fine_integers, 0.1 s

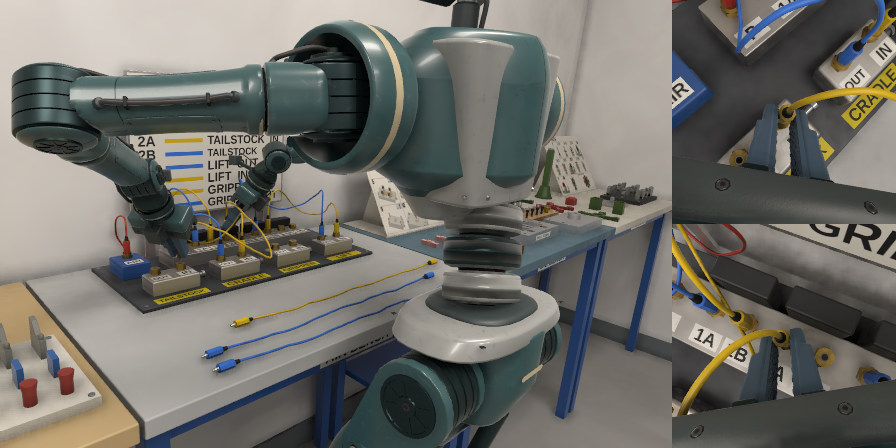R 625 12 83, 46 31 -83, 58 -81 1, 13. L 506 207 81, 34 -48 -81, -82 -58 0, 12. Base. Camera -397 653 408, 69 -68 -25, -69 -72 6
62549,1155,8319,-27197,-8771,-8297,1255,50568,20683,8141,24335,-12617,7958,1215,0,0,0

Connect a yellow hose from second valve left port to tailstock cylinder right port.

62552,1167,7522,-27198,-8787,-8302,0,50526,20736,7375,24344,-12619,7965,0,-7,-1,0
